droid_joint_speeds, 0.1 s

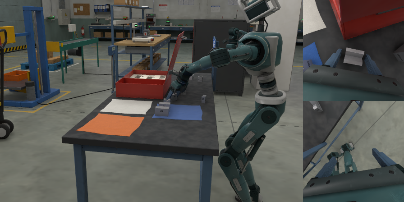R joints 125 96 -103 143 -73 106 -111, 240 -333 180, -1 0 -100, -33 -94 0, 110. L joints 93 73 -115 116 61 -44 38, 472 306 22, 49 -15 -86, -30 -95 0, 70. Torso joints 386. Base. Camera -131 1938 503, 40 -87 -28, -91 -42 1

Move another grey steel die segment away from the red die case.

[0.00, 0.00, 0.00, 0.00, 0.00, 0.00, 0.00, 0.00, 0.00, 0.01, 0.00, 0.01, 0.00, 0.00, 0.00, 0.72, 0.000, 0.000, 0.000, 0.00]
